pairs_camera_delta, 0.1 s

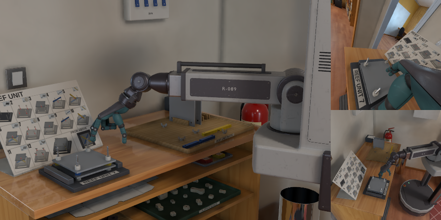R -199 100 1571, -3 100 9, -99 -4 11, 93, tips 15 -9 122, 23 103 119, 6 101 124, -9 31 78, -18 32 70. Base. Camera 627, -1 -97 -25

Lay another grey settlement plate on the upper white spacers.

position x=+0 y=-1 z=+1 thumb thumb_x=+0 thumb_y=+0 thumb_z=+0 index index_x=+0 index_y=+0 index_z=+0 middle middle_x=+1 middle_y=+3 middle_z=+0 ring ring_x=+0 ring_y=+0 ring_z=-1 little little_x=+0 little_y=+1 little_z=+1 | base forward=+0 left=+0 turn_left=+0.0
